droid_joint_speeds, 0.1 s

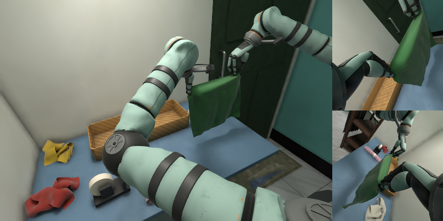R joints 92 49 -45 73 137 -97 -7, 588 -102 1089, 4 7 -100, 16 99 7, 0, tips 13 32 105, 19 41 105, 4 40 105. L joints 85 53 -43 95 99 -91 56, 595 103 1066, 4 -8 -100, -87 49 -8, 0, tips 13 -34 106, 18 -43 106, 7 -43 107. Torso joints 197. Base. Camera 98 397 1370, 77 -30 -56, -42 -91 -8

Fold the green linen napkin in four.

[0.00, -0.05, -0.05, -0.08, -0.14, 0.13, 0.12, 1.00, 0.000, 0.000, 0.000, 0.000, 0.000, 0.000, 0.000, 0.000, 0.000, 0.15, 0.04, -0.09, 0.00, -0.06, -0.15, 0.34, 1.00, 0.000, 0.000, 0.000, 0.000, 0.000, 0.000, 0.000, 0.000, 0.000, 0.000, 0.000, 0.000, 0.00]
